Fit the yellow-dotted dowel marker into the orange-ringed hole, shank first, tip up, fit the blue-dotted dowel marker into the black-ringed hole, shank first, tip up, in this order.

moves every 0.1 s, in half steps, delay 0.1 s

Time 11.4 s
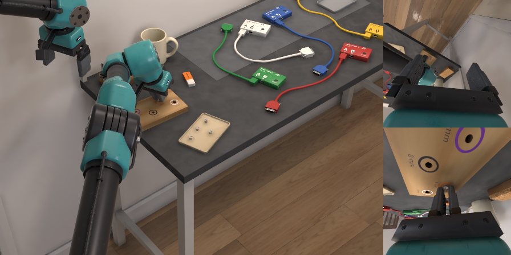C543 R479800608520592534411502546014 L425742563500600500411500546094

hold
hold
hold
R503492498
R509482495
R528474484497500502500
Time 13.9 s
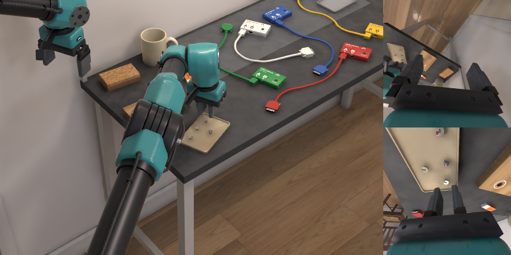C543 R512798587507599513411500546022 L425742563500600500411500546094

R498514501
R499522503
R501522502
R500516500
R500508500
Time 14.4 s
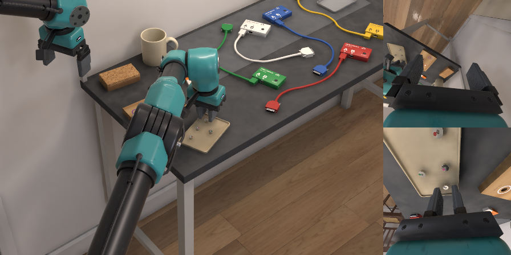C543 R512802587507599513411500546022 L425742563500600500411500546094

R500504500
R500502500
R500502500498500501486
hold
hold
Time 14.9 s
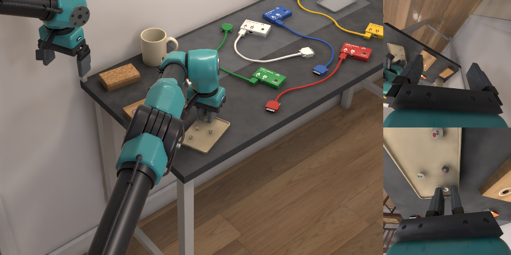C543 R512803587506599512411500545010 L425742563500600500411500546094

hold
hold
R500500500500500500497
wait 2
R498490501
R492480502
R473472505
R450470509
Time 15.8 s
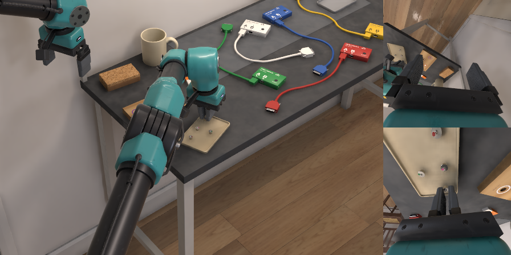C543 R511800588506599512411500546009 L425742563499600500411500546094

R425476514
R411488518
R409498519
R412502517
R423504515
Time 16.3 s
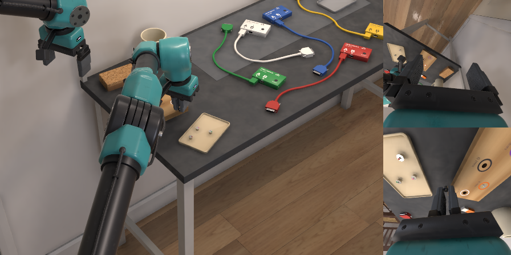C543 R492796591506599512411500546009 L425742563499600500411500546094

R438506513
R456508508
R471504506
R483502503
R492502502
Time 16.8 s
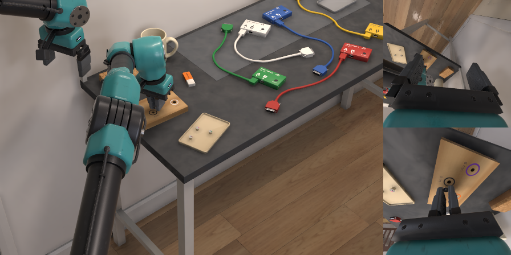C543 R476798594506599512411500545009 L425742563499600500411500546094

hold
hold
R500500500
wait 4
R500500500501520502500
R500500500503544505500
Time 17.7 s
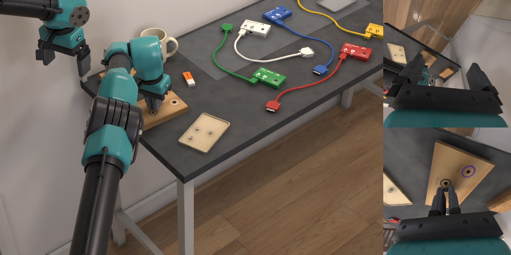C543 R475798594506599512411500546009 L425742563500600500411500546094

R500500500504564507500
R500500500505580509500
R500500500506590510500
R500500500506594510500
R500500500506590510500
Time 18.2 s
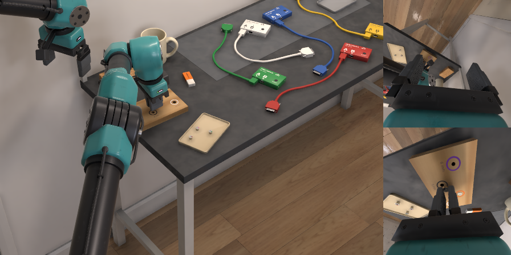C543 R475798594506599512465491593009 L425742563500600500411500546094

R500500500506580510500
R500498500505570509500
R501500497502558508500
R500502493497544511500
R503502489492532514500
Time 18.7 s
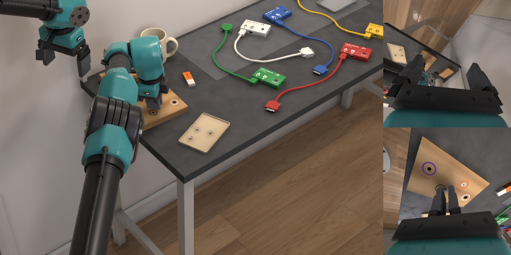C543 R475798594505599511532488594009 L425742563500600500411500546094

R504504486490524515500
R504502484492520514500
R502502485493516511500
R501500490495512508500
R501502495498506504500
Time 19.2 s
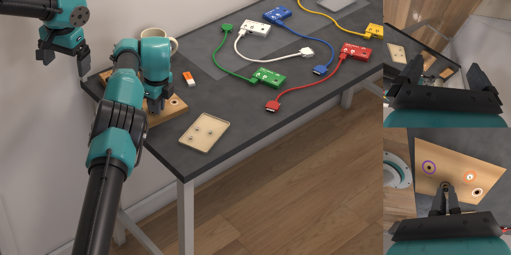C543 R476799590494600504552500586009 L425742563500600500411500546094

R501500497498502501500
hold
hold
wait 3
R501502502
R501506502
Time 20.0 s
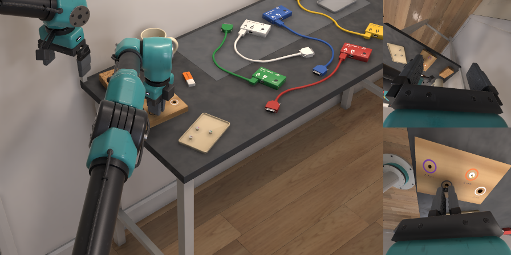C543 R476799590493600503553501585009 L425742563500600500411500546094

R502508499
R502506499
R500504500
R498504501
R500504500
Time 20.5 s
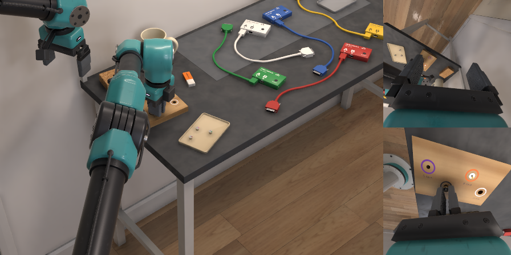C543 R476800590493600503553501585009 L425742563500600500411500546094

R500504500
hold
R500502500
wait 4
R500502500
R500504500
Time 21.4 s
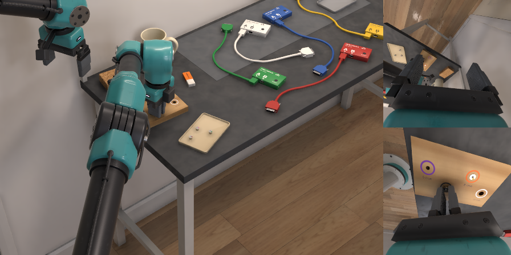C543 R476801590493600503553501585009 L425742563500600500411500546094

hold
hold
hold
R500500500500500500512
hold
hold
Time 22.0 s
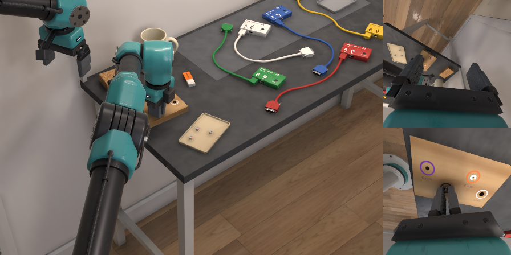C543 R476801590493600503553501585016 L425742563500600500411500546094

hold
hold
hold
R500490500
R499478498
R499458494
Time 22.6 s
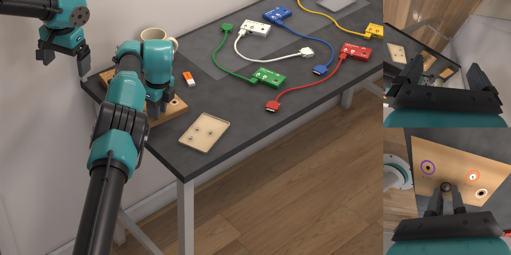C543 R476800590493600503553501585021 L425742563500600500411500546094

R499442487
R498428478
R497428472
R496434470
R496448470
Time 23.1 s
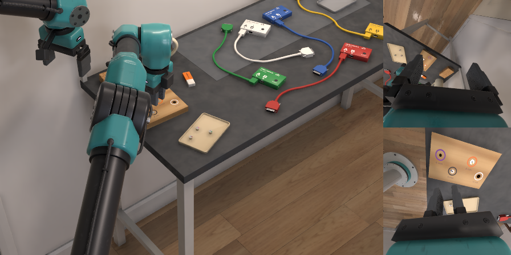C543 R475782583494600503553501585021 L425742563500600500411500546094

R497462476
R499474482
R498484489
hold
R500498500
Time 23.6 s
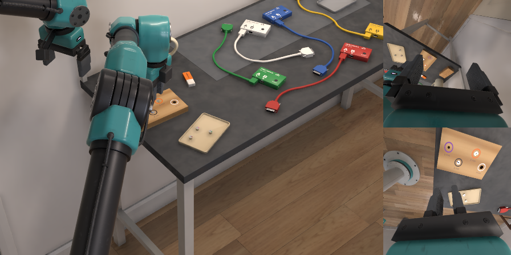C543 R475775579493600503553501585021 L425742563500600500411500546094

hold
hold
hold
hold
hold
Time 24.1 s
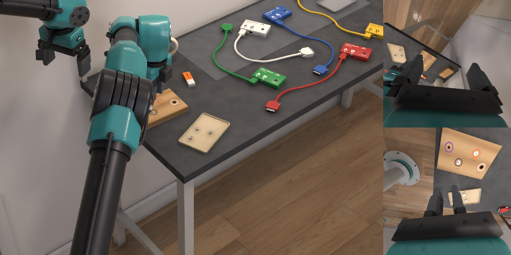C543 R475775579493600503553501585021 L425742563500600500411500546094

hold
hold
hold
hold
hold
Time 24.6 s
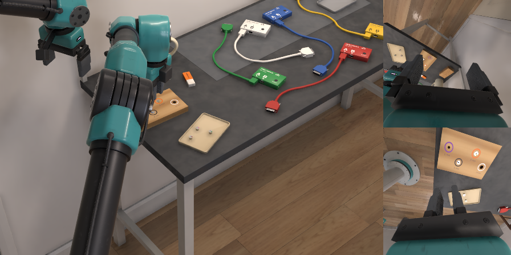C543 R475775579493600503553501585021 L425742563500600500411500546094

done
